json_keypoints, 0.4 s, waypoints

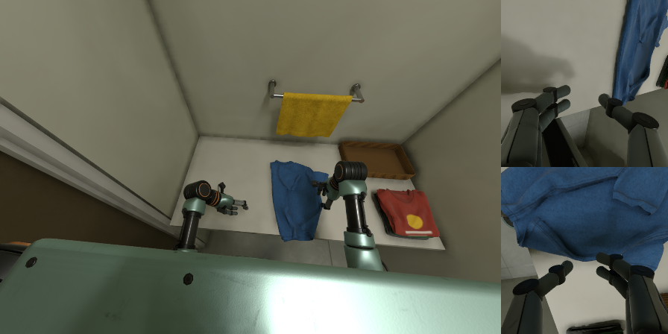R 427 -281 106, 3 1 -100, 100 -8 2, 33, tips 0 -26 145, 12 25 146, -12 25 146. L 361 73 72, 7 -57 -82, 10 -81 58, 41, tips 0 29 145, 12 -28 147, -12 -29 146. Base. Head 5 57. Camera 122 6 790, 54 5 -84, 9 -100 0
{"right": {"points": [423.6, -281.9, 225.8, 400.1, -278.8, 105.2, 453.2, -282.9, 106.5], "thumb": [0.0, -25.6, 145.1], "index": [11.5, 24.5, 146.3], "middle": [-11.5, 25.0, 146.3]}, "left": {"points": [352.9, 141.4, 170.5, 363.8, 48.0, 89.9, 357.9, 97.4, 54.9], "thumb": [0.0, 29.4, 145.5], "index": [11.5, -28.4, 146.6], "middle": [-11.5, -28.7, 146.4]}, "base": [0.0, 0.0, 0.000], "head": [0.087, 0.995]}

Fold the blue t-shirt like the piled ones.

{"right": {"points": [464.0, -300.6, 221.4, 440.7, -287.5, 101.4, 486.8, -314.5, 101.4], "thumb": [0.0, -25.8, 145.2], "index": [11.5, 24.9, 146.4], "middle": [-11.5, 24.5, 146.3]}, "left": {"points": [353.3, 141.2, 170.4, 364.2, 47.7, 89.9, 358.3, 97.5, 54.6], "thumb": [0.0, 29.5, 145.3], "index": [11.5, -28.5, 146.6], "middle": [-11.5, -28.3, 146.4]}, "base": [0.0, 0.2, 0.000]}
